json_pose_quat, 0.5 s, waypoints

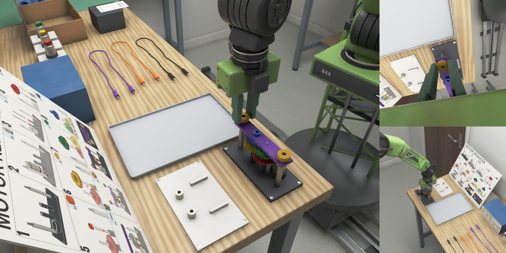R 722 61 95, 0 0 -100, -98 19 0, 23. Camera 1102 401 514, -44 -62 -66, -80 60 -4
{"arm": {"position": [0.722, 0.061, 0.095], "rotation": [0.001, -0.638, 0.770, 0.001], "gripper": 0.023}}

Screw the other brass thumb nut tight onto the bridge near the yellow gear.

{"arm": {"position": [0.722, 0.060, 0.094], "rotation": [0.003, -0.290, 0.957, 0.001], "gripper": 0.000}}
